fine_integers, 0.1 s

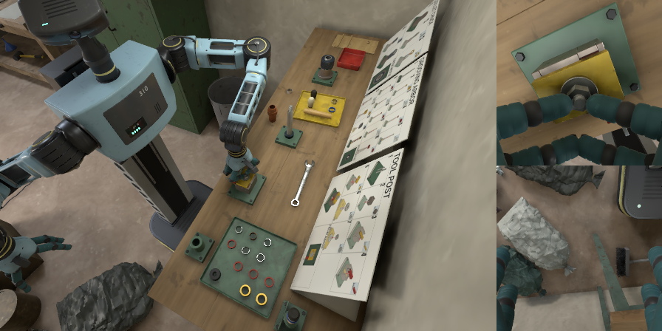R 123 -482 1017, 0 0 -100, 0 100 0, 112, tips 19 -66 131, 19 66 131, -19 66 131, -19 -66 131. L 408 82 935, 0 0 -100, -31 -95 0, 9, tips 19 12 108, 19 -13 108, -19 -6 108, -19 5 108. Base. Camera 763 -299 1741, -36 43 -83, 84 54 -9
12268,-48176,101712,6,-31399,-31,11170,1859,-6596,13111,1857,6589,13114,-1857,6587,13114,-1857,-6586,13115,40759,8171,93454,-31000,4849,-22,880,1853,1243,10812,1857,-1257,10798,-1857,-560,10776,-1857,500,10793,0,0,0

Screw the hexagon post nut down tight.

12284,-48163,101716,5,-31397,-13,11170,1858,-6583,13117,1857,6567,13123,-1857,6567,13123,-1857,-6567,13123,41457,9163,93316,-27834,14502,51,0,1853,493,10263,1857,-55,9995,-1857,489,9927,-1857,-549,9943,-8,-16,-1
